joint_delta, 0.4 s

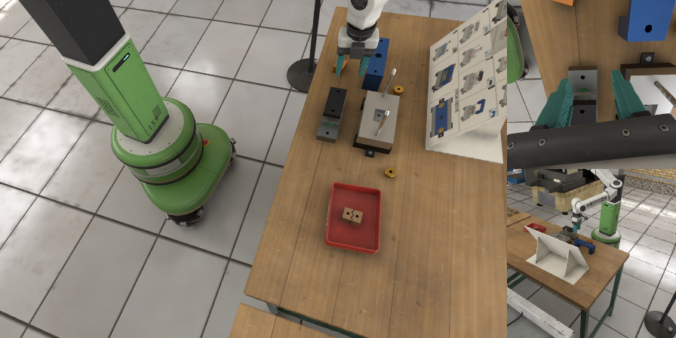R joints -78 74 109 97 -71 -74 50, 713 184 928, 0 0 -100, 96 27 1, 52. Torso joints 568. Base. Camera 796 -507 1561, -27 40 -87, 90 43 -8

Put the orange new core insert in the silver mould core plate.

R412519544428462566852500 B500500500
